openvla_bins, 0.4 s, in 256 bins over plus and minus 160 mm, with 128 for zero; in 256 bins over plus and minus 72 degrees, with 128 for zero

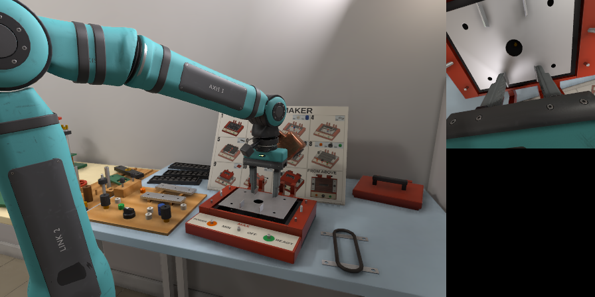R 116 117 781, 2 97 24, -88 -10 47, 54. Camera 368, -2 -97 -24

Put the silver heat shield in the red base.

128 135 130 128 128 127 69
